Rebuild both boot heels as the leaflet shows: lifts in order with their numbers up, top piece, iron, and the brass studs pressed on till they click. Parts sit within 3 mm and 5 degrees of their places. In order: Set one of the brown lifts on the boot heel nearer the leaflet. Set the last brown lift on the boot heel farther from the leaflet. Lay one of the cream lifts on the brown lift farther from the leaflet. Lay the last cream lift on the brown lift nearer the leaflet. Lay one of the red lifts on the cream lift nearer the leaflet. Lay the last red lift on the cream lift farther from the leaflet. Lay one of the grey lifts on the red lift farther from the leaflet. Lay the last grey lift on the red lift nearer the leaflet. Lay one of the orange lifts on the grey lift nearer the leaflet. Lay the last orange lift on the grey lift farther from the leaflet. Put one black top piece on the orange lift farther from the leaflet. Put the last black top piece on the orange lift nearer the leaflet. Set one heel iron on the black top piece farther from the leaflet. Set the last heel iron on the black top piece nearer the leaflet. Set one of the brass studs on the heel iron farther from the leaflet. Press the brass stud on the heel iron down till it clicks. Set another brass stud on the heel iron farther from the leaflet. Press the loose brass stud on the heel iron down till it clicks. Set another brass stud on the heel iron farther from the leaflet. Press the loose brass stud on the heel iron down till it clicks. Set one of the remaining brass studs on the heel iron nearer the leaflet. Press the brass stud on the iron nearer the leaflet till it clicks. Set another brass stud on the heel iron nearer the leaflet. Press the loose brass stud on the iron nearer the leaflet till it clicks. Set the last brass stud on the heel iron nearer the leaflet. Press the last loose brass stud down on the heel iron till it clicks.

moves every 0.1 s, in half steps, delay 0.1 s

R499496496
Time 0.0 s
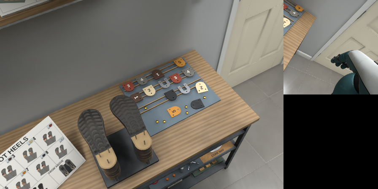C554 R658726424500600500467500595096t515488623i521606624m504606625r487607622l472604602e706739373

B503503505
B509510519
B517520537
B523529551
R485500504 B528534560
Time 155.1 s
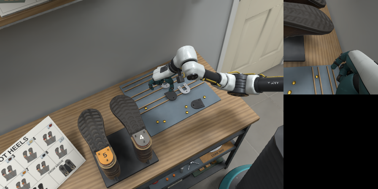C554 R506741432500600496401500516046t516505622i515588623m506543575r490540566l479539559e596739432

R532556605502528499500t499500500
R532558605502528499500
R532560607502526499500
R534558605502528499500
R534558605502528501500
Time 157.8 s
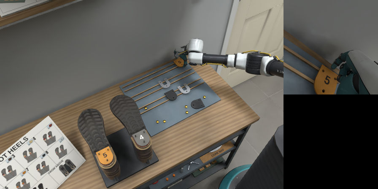C554 R536791518500600499452501587046t514505622i515588623m506543575r490540566l479539559e618731454

R503508497
hold
hold
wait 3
R503494497
hold
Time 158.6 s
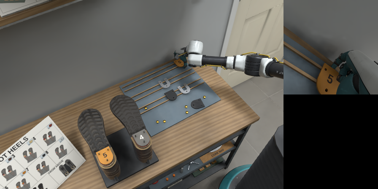C554 R536793518500600499452501587046t514505622i515588623m506543575r490540566l479539559e617733453

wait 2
Rt501504495i500496493
Rt501504493
Rt501504498i500499501m500500499
Rt500506502i500495504m500500498r500500499l500500499
Rt500509503i501489503m500500497r500500497l500500497
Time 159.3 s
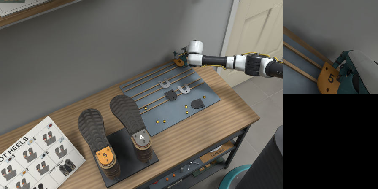C554 R536793518500600499452501587042t515508617i515587618m506543574r490540566l479539559e617733453

Rt500510501i501488500m500500497l501500497
R503492497t500510498i501489498m500500497r500500497
R503490497m500500497r500500497l501501498
R503486497m500500497l500500498
R501482498m500500497r500500497l500500498
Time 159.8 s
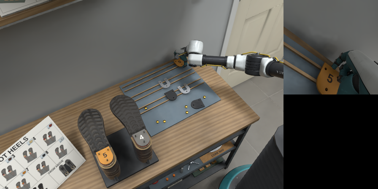C554 R536792518500600499452501587039t516511619i515587621m506543570r490540562l479539556e617732453

R501476498t499505498m500500497l500500498
R503472497m500500497r500501497l500501498
R503470497
R503472497m500501498l500501498
R503480497m500501498r500501499
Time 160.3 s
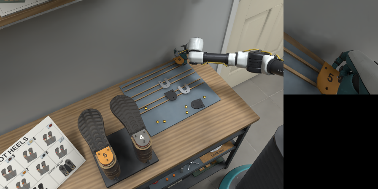C554 R536787518500600499452500587039t516512619i515587620m506543565r490540558l479540553e619730456

R503488497
hold
Rt498506499i501487499m500501499r499501499l500501500
hold
R500494494
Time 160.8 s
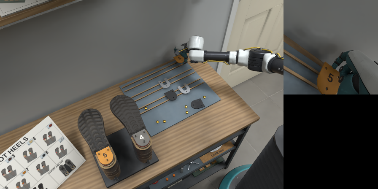C554 R536785518500600499452501587040t515511619i515587620m506545563r490542557l478541551e620728457

R490490471
R478484446t501508499i501487499r500501499
R470472417
R465460400
R467454389502500499500
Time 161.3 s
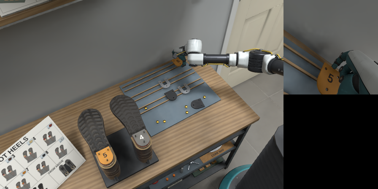C554 R532782509500600499452500587041t515510619i515586620m506545562r490543556l478542551e621730456

R468450386
R471448388
R472446385500500500500
R472446385
R472444387
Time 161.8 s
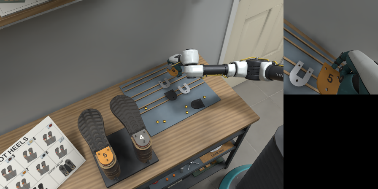C554 R524770480500600501452499588041t515510619i515586620m506545562r490543556l478542551e616738448

R474444387
R475446389
R475444389
R477444388501500498500
R477444388
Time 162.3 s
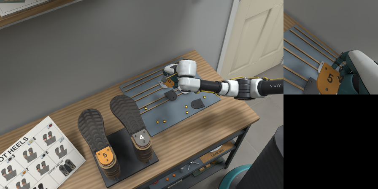C554 R517757451500600501452499588041t515510619i515586620m506545562r490543556l478542551e600747425

R477446388
R479446388
R479446388
R479446388
R479446388
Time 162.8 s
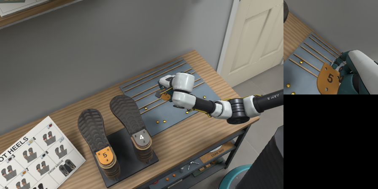C554 R510743421501600501452499588041t515510619i515586620m506545562r490543556l478542551e585744396

R478448386502500499500
R478450386
R478452384
R478454384
R479462388
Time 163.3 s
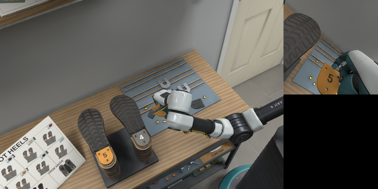C554 R504730392501600502452498588041t515510619i515586620m506545562r490543556l478542551e578731370

R478472394
R483490418500498500500
R488506445
R494508470500500500500
R498502486
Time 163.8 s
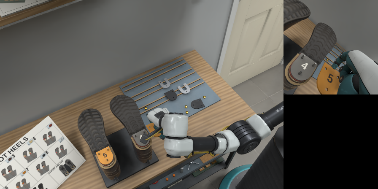C554 R499726368501600503451498587041t515510619i515586620m506545562r490543556l478542551e577720356

R501498496501500502500
hold
hold
Rt499508499
hold
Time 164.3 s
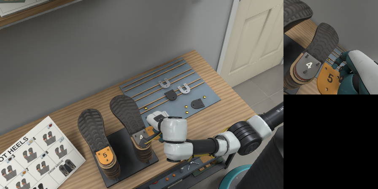C554 R498727367501600503452498587041t515510619i515586620m506545562r490543556l478542551e577720355

hold
hold
R504498499
hold
hold
hold
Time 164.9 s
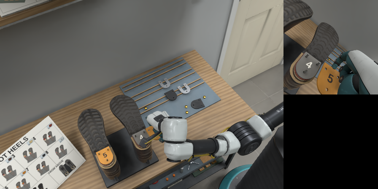C554 R498727367501600503452498587041t514510619i515586620m506545562r490543556l478542551e578720355

R481500497
R460504496498502501500
R450504497
R450506497497502503500
R460508496499502502500
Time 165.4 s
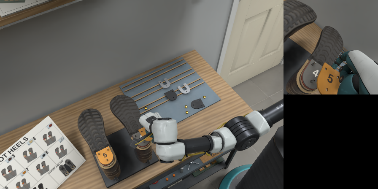C554 R490729366501600502452498588041t514510619i515586620m506545562r490543556l478542551e574714357

R474510496
R489512497
R497512497
R501512498
R502512499
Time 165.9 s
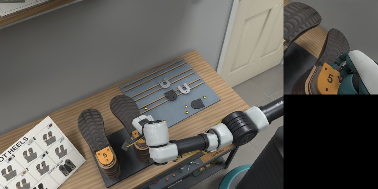C554 R484733366500600502453499588041t514510619i515586620m506545562r490543556l478542551e571707358

R504518499
R504520499
R504514499
hold
hold
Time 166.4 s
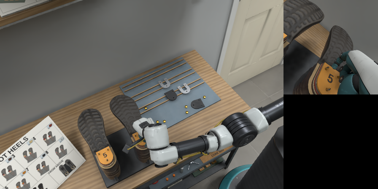C554 R484737366500600502453499588041t514510619i515586620m506545562r490543556l478542551e572710358

hold
Rt500504500i500494500
R501494498t500501500i500500501
R501490498t500498503i500502504
R504486499t499498504i500503505
R504482499t498499503
R504476499t501498502m500499502r500499502l500499501
